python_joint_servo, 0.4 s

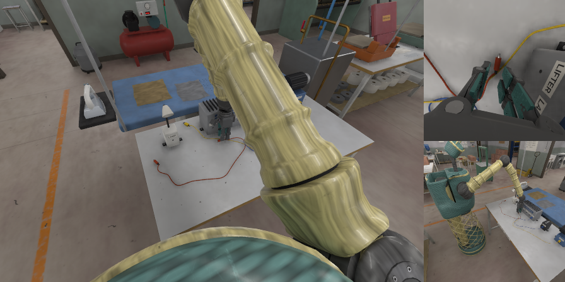R joints 121 -3 -22 101 -135 30 48, 718 -395 43, 0 0 -100, 99 -14 0, 27. Torso joints 740. Base. Head -26 47. Camera 122 -35 738, 61 -30 -73, -44 -90 0
arm.servo_j([2.116, -0.046, -0.389, 1.769, -2.365, 0.521, 0.837])
arm.gripper.move(0.027)
torso.move(0.740)
base.move(0.000, 0.000, 0.000)
head.move(-0.451, 0.819)

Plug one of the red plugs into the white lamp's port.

arm.servo_j([2.085, -0.041, -0.384, 1.754, -2.345, 0.507, 0.837])
arm.gripper.move(0.001)
